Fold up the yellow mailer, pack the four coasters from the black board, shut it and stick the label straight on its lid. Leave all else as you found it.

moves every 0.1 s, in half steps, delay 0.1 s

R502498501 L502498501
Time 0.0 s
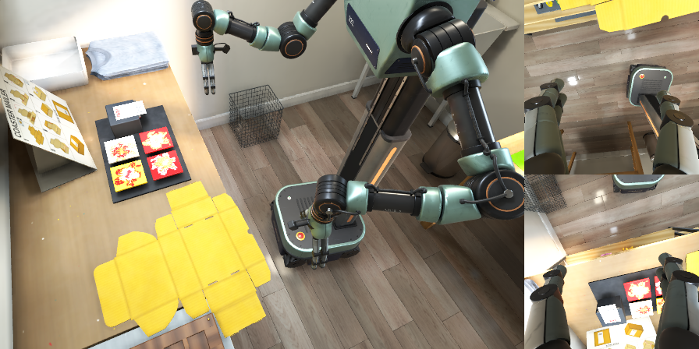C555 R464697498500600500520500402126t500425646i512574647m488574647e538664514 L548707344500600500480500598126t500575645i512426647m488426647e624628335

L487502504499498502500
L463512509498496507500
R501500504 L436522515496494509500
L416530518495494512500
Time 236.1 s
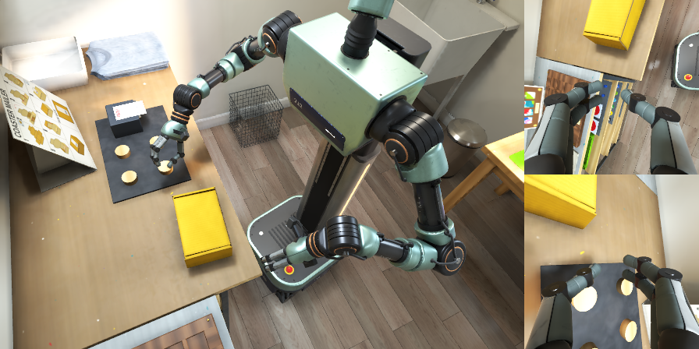C555 R431725420466567434429436472025t500480645i512523646m488521646e499687521 L522708328443582505572547551026t500522645i512479646m488479647e628692331

Rt500498500m500501500
R502498501 L501498502
hold
hold
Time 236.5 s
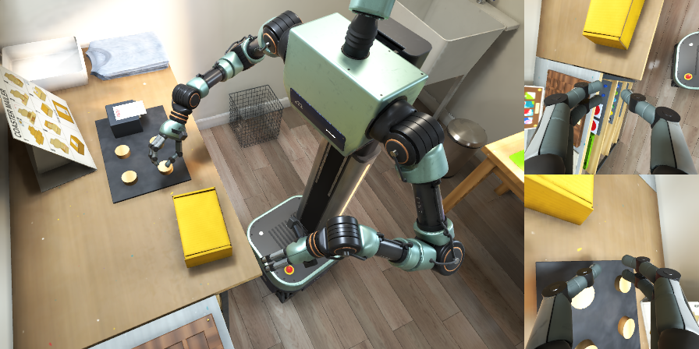C555 R431725420466567434429436472029t500476645i512522646m488522646e499687522 L521708329443582505572547551026t500522645i512479646m488479647e627692331

hold
hold
L504498501
hold
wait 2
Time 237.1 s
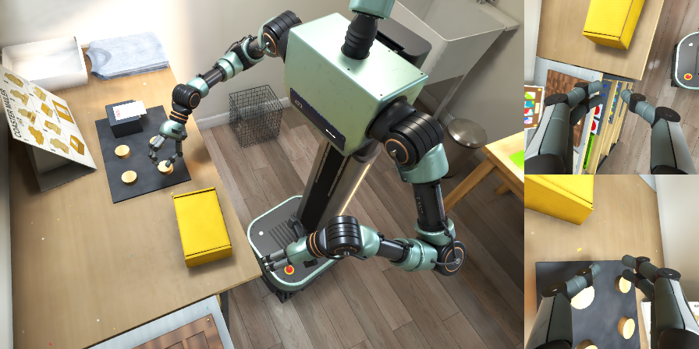C555 R431725420466567434429436472029t500476645i512522646m488523646e499687522 L522708328443582505572547551026t500522645i512479646m488479647e628691330

B497500496
B488502483
B475504464
L509496504 B464507449
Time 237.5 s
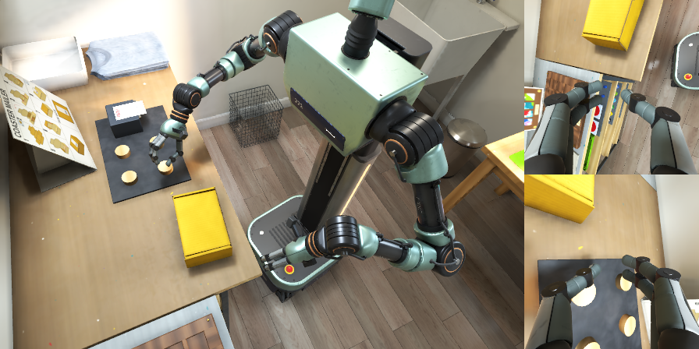C555 R434726428463567436427436475029t500476645i512522646m488523646e508686527 L520708333443582508574546548026t500522645i512479646m488479647e627691330

B459508443
B462507447
B472505460
B486502479
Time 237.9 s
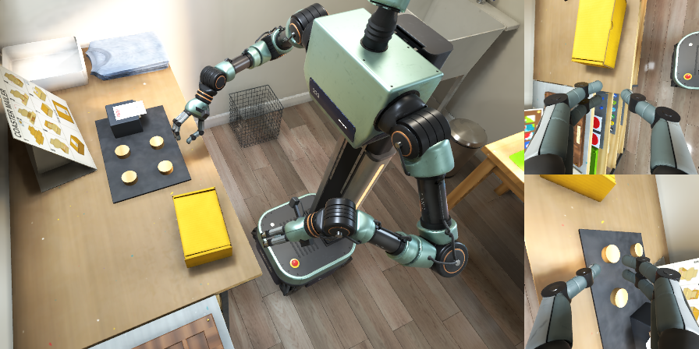C555 R451724456453566441425435486029t500476645i512522646m488523646e536686542 L523707349444582516580547536026t500522645i512479646m488479647e626691329

hold
hold
hold
hold
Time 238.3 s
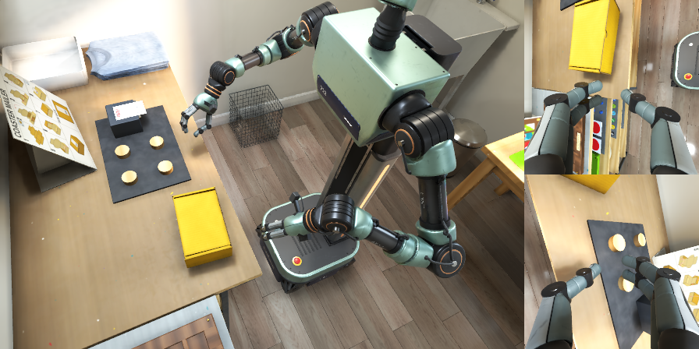C555 R450725456453567442424436487029t500476645i512522646m488523646e538687542 L521708348445582517581547536026t500522645i512479646m488479647e626691329

hold
hold
hold
hold
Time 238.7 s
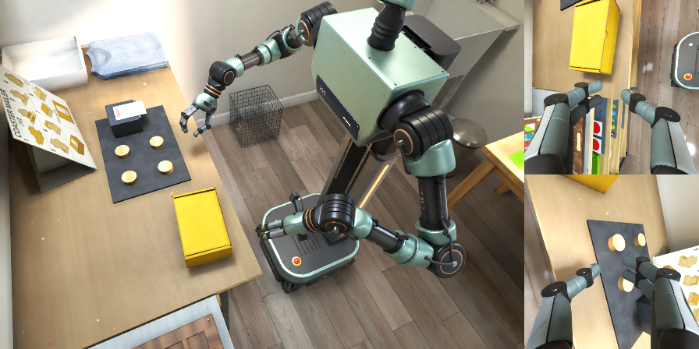C555 R451725457453567442425436487029t500476645i512522646m488523646e538687543 L522708349445582517581547536026t500522645i512479646m488479647e626691329

hold
hold
R481494522504502505500
R457492544507504510500
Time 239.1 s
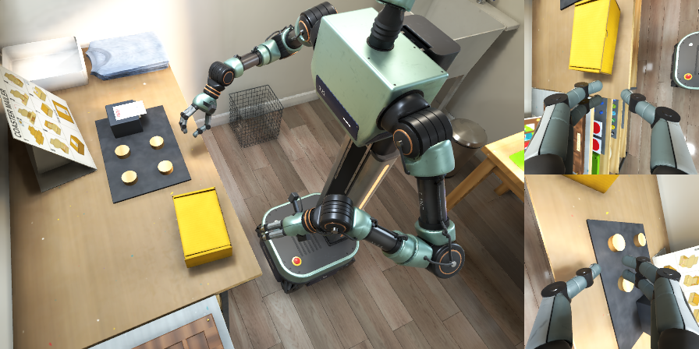C555 R449725458452567443425435487029t500476645i512522646m488523646e537685544 L521708349445582517581547536026t500522645i512479646m488479647e626691329

R431492564511506516500
R416492577514508519500
R408490585517508522500
R406488590517510524500
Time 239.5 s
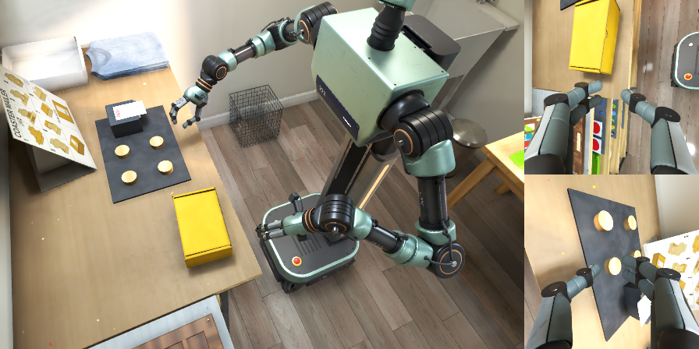C555 R435724471443566450431429484029t500476645i512522646m488523646e530677548 L521708349445582517581547536026t500522645i512479646m488479647e626691329

R413488586515510523500
R417488580514510521500
R430490566513508517500
R440492557511506516500
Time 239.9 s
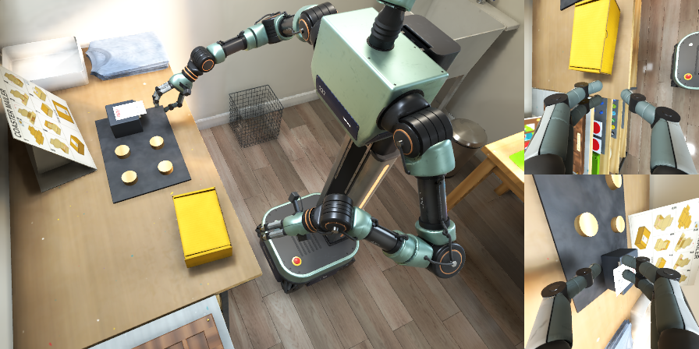C555 R415721490430561462443421479029t500476645i512522646m488523646e526675548 L521708349445582517581547536026t500522645i512479646m488479647e626691329

R453494545508504512500
R465496535507504510500
R479496521
hold
